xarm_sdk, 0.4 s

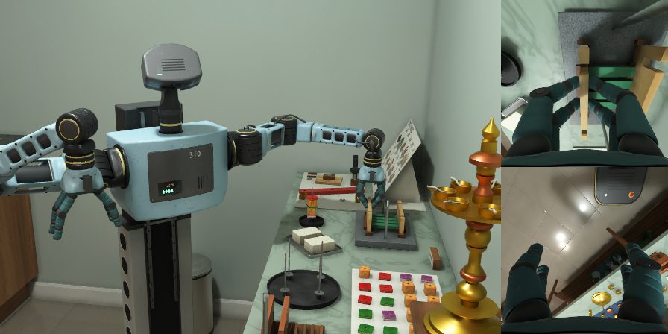R 319 -327 295, 0 0 -100, 0 100 0, 112, tips 19 -66 131, 19 66 131, -19 66 131, -19 -66 131. L 152 678 98, 0 0 -100, 68 73 0, 5, tips 19 10 130, 19 -11 130, -19 -11 131, -19 10 130. Base. Camera 1492 -631 776, -81 50 -29, 53 85 0
right.set_servo_cartesian([318.9, -326.5, 295.0, -180.0, -0.1, 180.0])
right.set_gripper_position(850)
right.move_thumb(18.6, -65.9, 131.1)
right.move_index(18.6, 65.7, 131.2)
right.move_middle(-18.6, 65.7, 131.2)
right.move_ring(-18.6, -65.7, 131.2)
left.set_servo_cartesian([151.5, 678.4, 98.0, -179.8, -0.1, 137.3])
left.set_gripper_position(38)
left.move_thumb(18.5, 9.8, 129.9)
left.move_index(18.6, -11.3, 130.2)
left.move_middle(-18.6, -10.9, 130.9)
left.move_ring(-18.6, 10.3, 130.4)
base.move(0.0, 0.0, 0.0)

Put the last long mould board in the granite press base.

right.set_servo_cartesian([318.9, -326.3, 295.1, -180.1, -0.1, 180.0])
left.set_servo_cartesian([151.2, 677.8, 88.3, -179.9, -0.1, 137.3])
left.set_gripper_position(0)
left.move_thumb(18.4, -13.4, 116.8)
left.move_index(18.6, 26.4, 101.4)
left.move_middle(-18.6, 28.8, 100.7)
left.move_ring(-18.6, -26.6, 102.6)
base.move(-0.1, 0.1, 0.0)
